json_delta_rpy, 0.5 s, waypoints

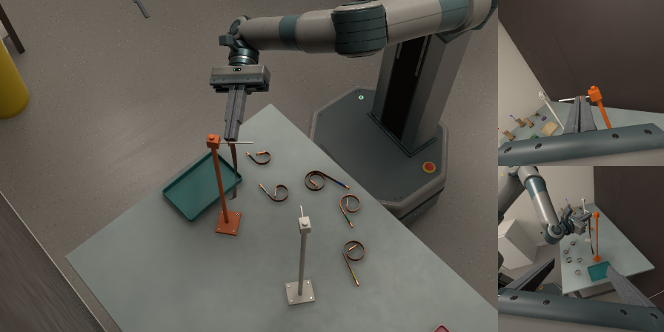R 652 -191 1304, -1 79 -61, 94 -20 -27, 128. L 733 181 1240, 68 72 -17, 67 -69 -26, 2. Camera 1094 870 2474, -25 -43 -87, -82 57 -5

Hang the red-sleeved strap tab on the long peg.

{"right": {"position": {"x": -0.1, "y": 0.1, "z": 0.0}, "rotation": {"roll": -0.1, "pitch": 0.0, "yaw": 0.0}}, "left": {"position": {"x": 0.5, "y": -0.1, "z": 0.1}, "grip": 0.13}}
